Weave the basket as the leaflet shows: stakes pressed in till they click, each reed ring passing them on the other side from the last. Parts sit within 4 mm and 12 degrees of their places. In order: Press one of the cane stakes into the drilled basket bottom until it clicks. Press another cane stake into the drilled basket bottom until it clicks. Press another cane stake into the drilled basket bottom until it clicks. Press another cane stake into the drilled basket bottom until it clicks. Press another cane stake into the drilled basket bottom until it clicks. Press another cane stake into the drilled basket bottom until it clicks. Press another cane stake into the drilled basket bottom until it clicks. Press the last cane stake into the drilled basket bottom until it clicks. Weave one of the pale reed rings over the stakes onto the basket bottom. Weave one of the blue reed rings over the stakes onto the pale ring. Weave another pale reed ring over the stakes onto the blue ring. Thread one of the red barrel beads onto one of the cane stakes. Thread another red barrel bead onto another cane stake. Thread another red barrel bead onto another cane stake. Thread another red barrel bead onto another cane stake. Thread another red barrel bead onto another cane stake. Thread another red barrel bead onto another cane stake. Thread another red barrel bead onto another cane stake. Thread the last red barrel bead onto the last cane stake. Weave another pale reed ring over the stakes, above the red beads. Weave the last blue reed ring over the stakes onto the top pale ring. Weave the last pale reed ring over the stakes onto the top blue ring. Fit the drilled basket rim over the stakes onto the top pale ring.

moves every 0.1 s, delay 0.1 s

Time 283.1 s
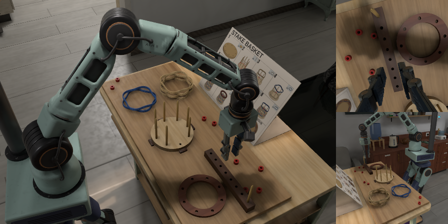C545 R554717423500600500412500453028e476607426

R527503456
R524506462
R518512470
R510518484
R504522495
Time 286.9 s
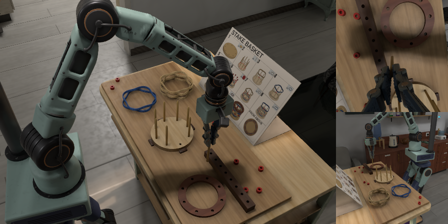C545 R535716440501600500412501453007e461599430

R465502541
R469504536
R474506530
R483509521
R491510512
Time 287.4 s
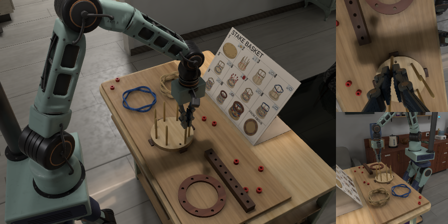C545 R518718461501600500412501453007e451597434

R496508505
hold
hold
hold
hold
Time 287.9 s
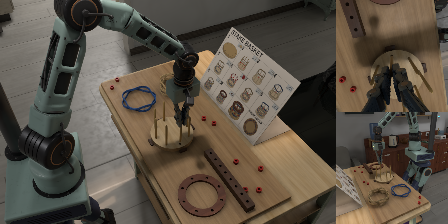C545 R515721464500600500412500453007e451598436

R500503501
R500507502
R500507502
R500506501
R499507500
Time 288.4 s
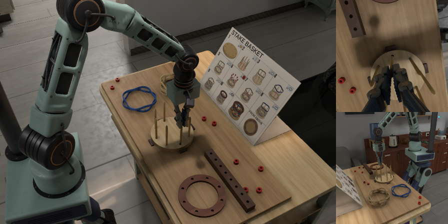C545 R515723465500600500412500453007e451598437

R500510500
R500515500
R500519500
R500514500
R500511500
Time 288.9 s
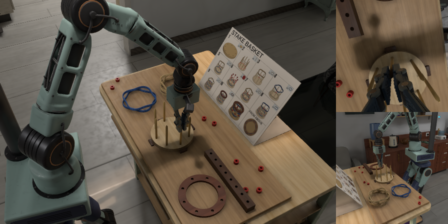C545 R515728464500600500412500453007e454600439

R500506500
R500502500
R500501500
hold
hold
R500501501500500500521
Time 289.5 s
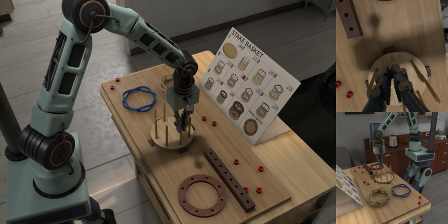C545 R515729464500600500412500453007e454600439

hold
hold
hold
hold
hold
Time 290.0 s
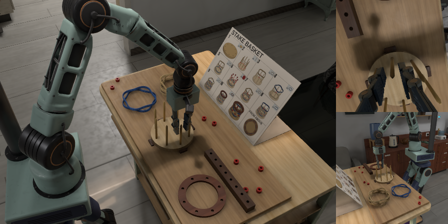C545 R515729465500600500412500453028e454601439

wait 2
R500481499
R500464502500501500494
R496467518
R491480536
R489492547
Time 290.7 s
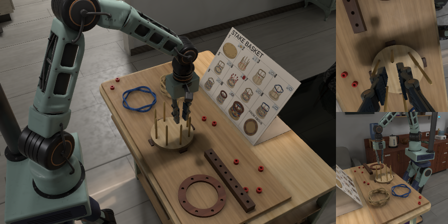C545 R514718469501600501411501454022e449597436

R488497549499501501500
R488499549
R488500550500501500500
R489503549
R488506549501501500500
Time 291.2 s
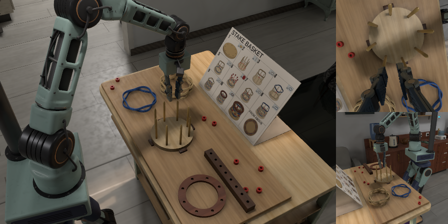C545 R508716496500600499410500455022e447603447

R489511548
R489516546501501500500
R489519545
R490520545501501500500
R490520545501502500500
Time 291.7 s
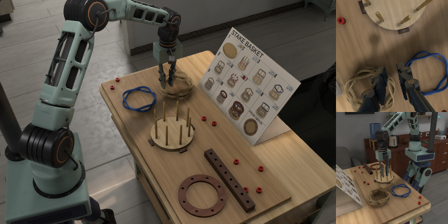C545 R502724522500600499410500457022e448615462

R490520545
R491518543
R492517537501501499500
R493513528
R496508519
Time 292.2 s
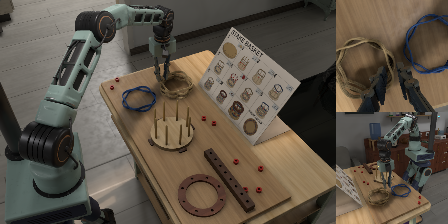C545 R497734544500600499409500459022e450633475

R499503509501500500500
hold
R500500500
hold
R500501500
R500506501
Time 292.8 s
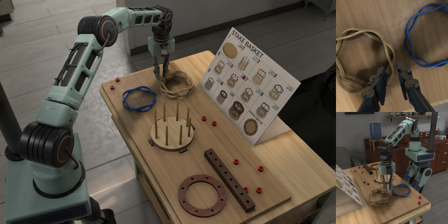C545 R496735548500600500409500459022e450638478

R500512502
R501517502
R500517501
R500511500
hold
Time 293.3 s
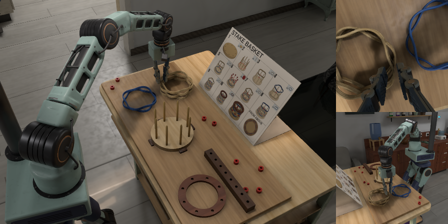C545 R497742548500600500409500459022e451642479

hold
R500499500500500500478
hold
hold
hold
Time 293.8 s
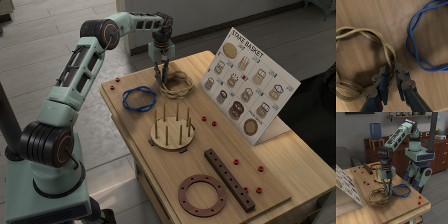C545 R497742548500600500409500459008e451642479

hold
hold
hold
hold
R500492500
R500484498500499500500
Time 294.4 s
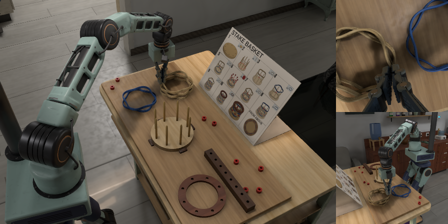C545 R497742548500600500409500459004e451642479

R499475485500495500500
R499471471500490500500e490461483
R500470461500487500500
R500474456499487500500
R501476455499487500500
